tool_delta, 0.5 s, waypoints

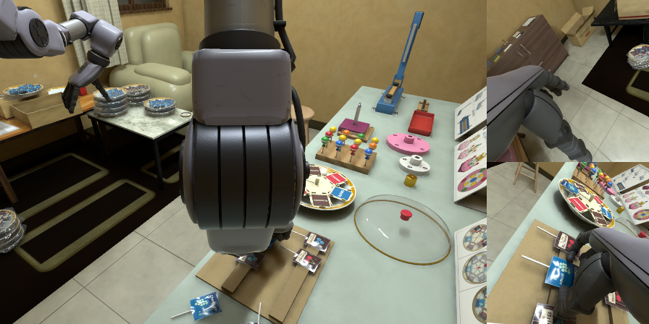R 69 556 513, -4 100 3, 69 1 73, 25, tips 16 19 108, 23 74 109, 5 44 69, -11 41 62, -27 38 56. L -495 362 913, 2 100 8, 85 -6 53, 96, tips 15 12 123, 26 -105 124, 5 -106 125, -16 -106 122, -40 -102 103. Base. Camera 572, 1 54 84, 100 -3 0

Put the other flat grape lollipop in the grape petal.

R486568443500500499498t500501500i500499499m500500500r500500500l500501499 L499501500 B500500500
